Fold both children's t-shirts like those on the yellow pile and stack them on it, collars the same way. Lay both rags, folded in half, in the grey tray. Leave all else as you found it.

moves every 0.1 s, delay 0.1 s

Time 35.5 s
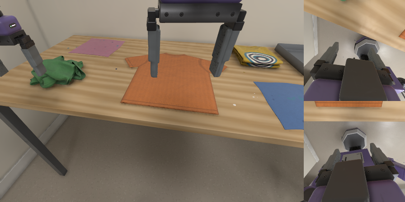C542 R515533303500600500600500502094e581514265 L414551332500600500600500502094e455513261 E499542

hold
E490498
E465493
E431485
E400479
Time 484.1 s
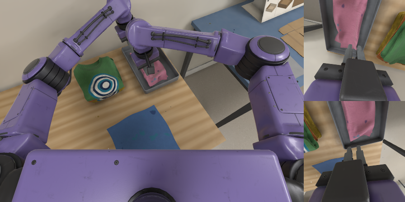C566 R499634343513599507588486545016e571573311 L480634379513599507412514454016e425588307 E500566

R500500500500500500508 L496488488499499501514e490500498
L491477477499499502500e478497495
L487469467499498502500e468494493
R501499502 L485468463498498503500e467490492
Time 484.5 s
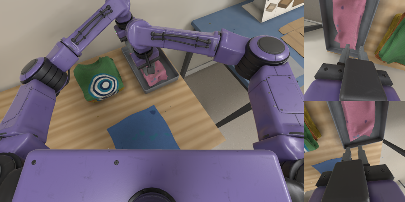C567 R499634343512599506588486545024e570573310 L479630375511599506412513454030e420588305 E500566

R505500512502500503500 L484472462498498503500e467489491
R510500525505499505500 L483478462497498503500e469490490
R514502535507499507500 L482484463497499503500
R514503539508499508500e517513496 L482488462497500503500
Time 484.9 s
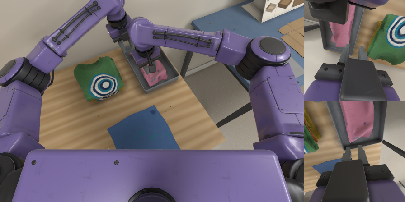C566 R501634348509599509588487545024e573575310 L474621363508600505413510452030e410585303 E500566

R512503540508499509500e515514496 L480491462498501503500
R510504540508499509500e512515496 L479493461498501503500
R507505540509499509500e508513497 L478494461498501503500
R505506539509499508500e505512497 L477495461497502503500
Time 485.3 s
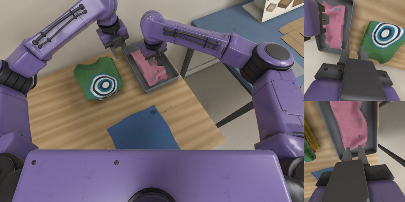C566 R504635361500598517589492545024e577579309 L467618351505600504413506452030e400582297 E500566

R502507539510500508500e503511497 L476496462497502503500
R500508539511500508500e500512498 L475496462
R497510539511500509500e498512498 L474497462498501503500
R495512539512499509500e496514498 L475498463498501503500
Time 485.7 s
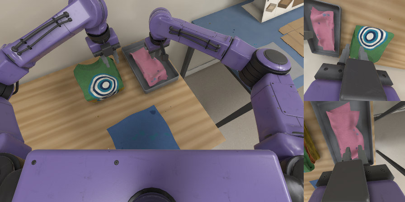C566 R505637373491596528589495545024e577583308 L460616339502600502412503453030e390580290 E500566

R493514540512499509500e492514498 L482499473
R492517540512499509500e489515498 L490500484
R490518540512499509500e485514499
R489519539512499508500e482513499
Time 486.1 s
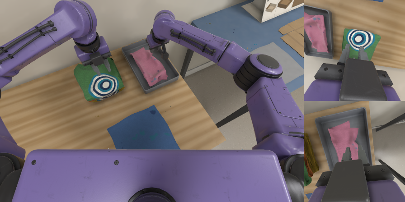C566 R503641385483591538589498545024e575586308 L454616332500600501411501454030e386579286 E500566

R491513528509499506500e486510499
hold
R497502505
hold
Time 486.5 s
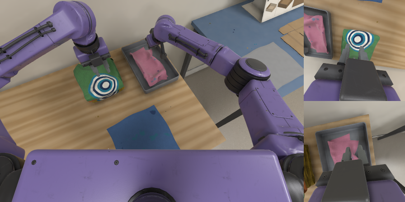C566 R501646395476585546589500546024e570590308 L454616331500600500411500454030e386579285 E500566

hold
hold
hold
R496507505
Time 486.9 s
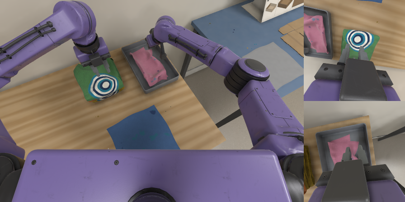C566 R500646395476585547589500546024e570590308 L454616331500600500411500454030e386579286 E500566

R493514510500500501500
R491520513500500502500
R491522513
R493520511501500502500
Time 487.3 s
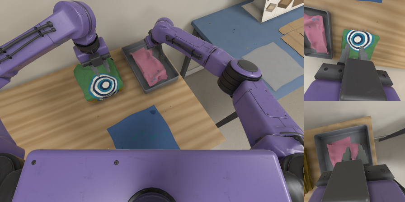C566 R498652398474585547589501546024e564591308 L454616331500600500411500454030e386579286 E500566

R495518508
R497515505
R498514503
R499512502
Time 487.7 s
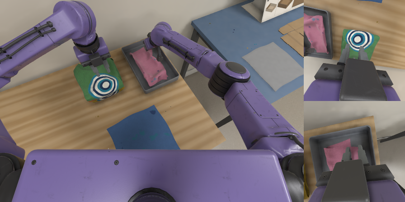C566 R497657401473584547589502546024e558593307 L454616331500600500411500454030e386579286 E500566

R499511501
R500509501
R500508500
hold
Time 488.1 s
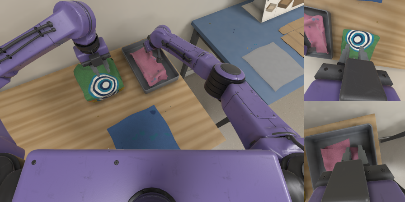C566 R496660401473584547589502546024e555594306 L454616331500600500411500454030e386579286 E500566

hold
hold
hold
R500502500500500500495
hold
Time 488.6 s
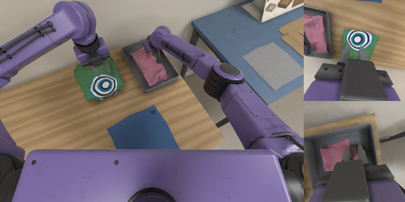C566 R496660401473584548589502546024e555594307 L454616331500600500411500454030e385579286 E500566

hold
R500502500500500500495
hold
R501502500499500500495
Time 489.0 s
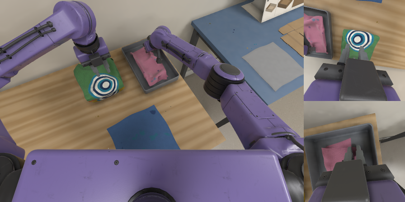C566 R496660401473584548589502546014e555594307 L454616331500600500411500454030e386579286 E500566

hold
R501502500499500500497
hold
R501502500500500500497
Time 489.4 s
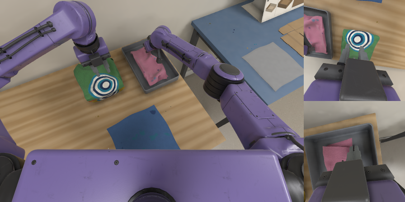C566 R496660401473584547589503546003e555594307 L454616331500600500411500454030e386579286 E500566

hold
hold
R500502500500500499504
hold
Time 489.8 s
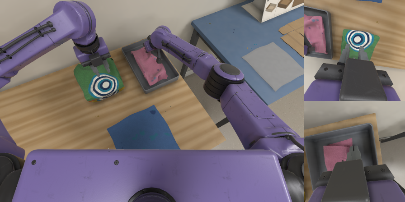C566 R496660401473584547589503546002e555594307 L454616331500600500411500454030e386579286 E500566

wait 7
R501502500
hold
hold
R500501500
R500500500501500500500
R499497501
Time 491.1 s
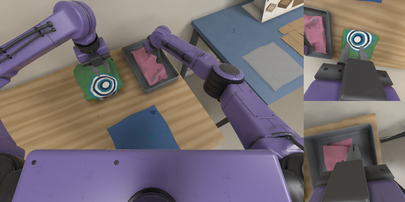C566 R496660401473584548589502546002e555594307 L454616331500600500411500454030e386579286 E500566

R498494501502500500500
R496490501
R495487501502500500500e504498500
R495485501502500500500e503498501
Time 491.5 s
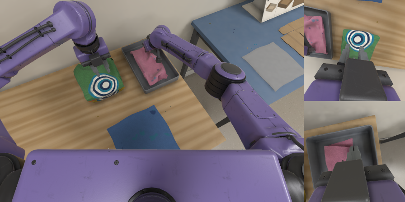C566 R495658401473583549589501546002e556593307 L454616331500600500411500454030e386579286 E500566

R495484501502501500500
R496486501
hold
hold
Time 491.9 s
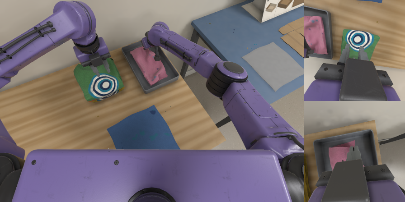C566 R494654402474582551589500546002e557592307 L454616331500600500411500454030e386579286 E500566

hold
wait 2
R495500502502500500500
R490501504503500501500
R488502505504500501500
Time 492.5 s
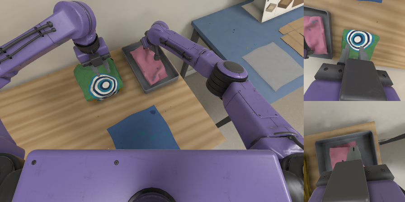C566 R492653402473581552589500546002e555592307 L454616331500600500411500454030e385579286 E500566

R489503505504500502500
R493505505
R495506504503500501500
R497508503502500501500
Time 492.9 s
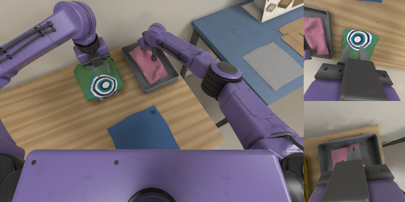C566 R490655404472579555589500546002e552592306 L454616331500600500411500454030e386579286 E500566

R498509502
R498510502
R499510501501500500500
R499508501
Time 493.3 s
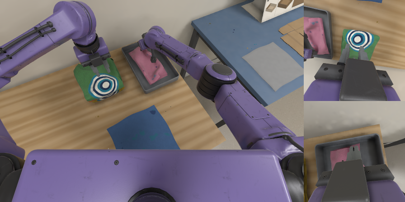C566 R489658404471578556589500546002e548593305 L454616331500600500411500454030e386579286 E500566

hold
hold
hold
hold
R500500499500500500520
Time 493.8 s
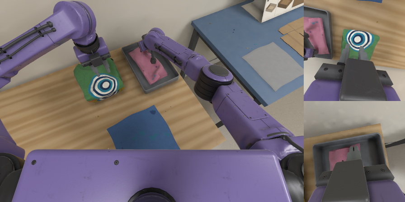C566 R489659405472578556589500546002e547593305 L454616331500600500411500454030e386579286 E500566

R500499500
hold
hold
hold
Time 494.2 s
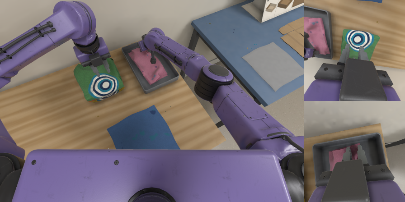C566 R489659405472578556589500546022e547593305 L454616331500600500411500454030e386579286 E500566

R500499500
R500498500
R501494499499500500500
R503490498498500499500
R505483497497500499500
R507478496496500498500
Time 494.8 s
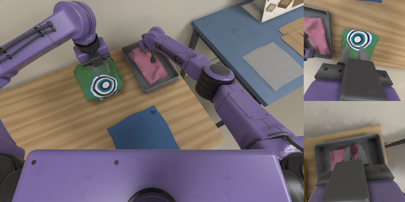C566 R489657404472579555589500546022e550592306 L454616331500600500411500454030e386579286 E500566

R508475494496500498500e522493505
R510473493496500498500e523493505
R513473491495500497500
R516474489493500497500
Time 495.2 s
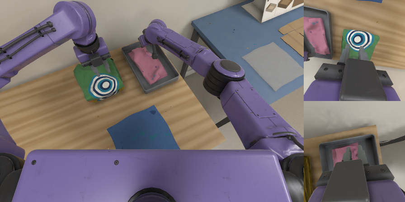C566 R492649402474581552589500546022e557590308 L454616331500600500411500454030e386579286 E500566

R520475485491500496500
R524475482491500496500
R529475478491500495500
R534475475490500495500e536492500
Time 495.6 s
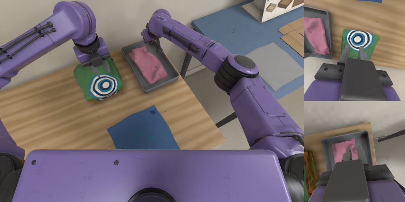C566 R498641398477587544589500546022e566586309 L454616331500600500411500454030e386579286 E500566

R538474472490500495500
R539476471490500495500
R530482478
hold
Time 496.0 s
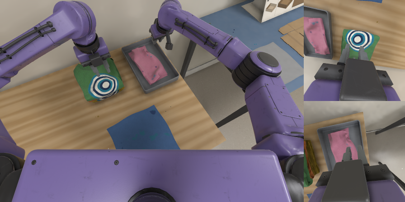C566 R510633389482592536589500546022e578583308 L454616331500600500411500454030e385579286 E500566

hold
hold
hold
hold
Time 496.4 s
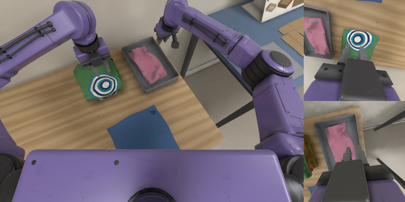C566 R513631387483593534589500546022e580582308 L454616331500600500411500454030e386579286 E500566

B496500500
B485500500
B470500500
B456500500
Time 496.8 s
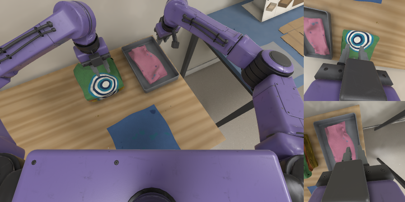C567 R513632387483593533589500546022e580582304 L454617330500600499411500454030e386578282 E500566

B446500500
B440500500
B441500500
B448500500
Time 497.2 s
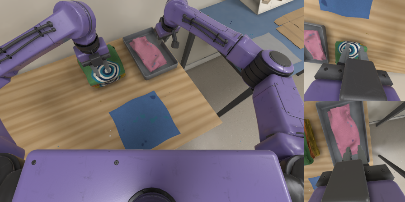C566 R513631387483593534589500546022e580582306 L454616331500600500411500454030e386579283 E500566

B459500500
B473500500
hold
hold
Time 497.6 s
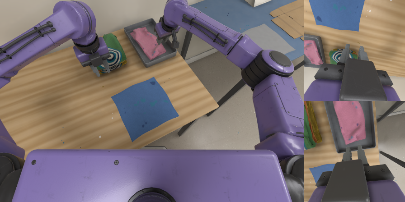C566 R513631388483593534589500546022e580582309 L454616331500600501411500454030e386579287 E500566

hold
hold
hold
R501498494500500500508
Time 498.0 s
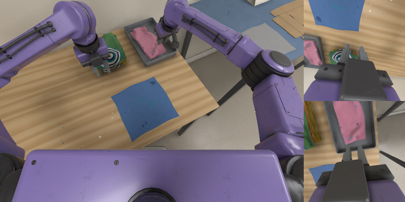C567 R513632387483593533589500546022e580582307 L454616331500600500411500454030e386579285 E500566

R507499481498500499500
R515500464495500498500
R519499449493500497500e538496488
R520498441492500496500e538497486
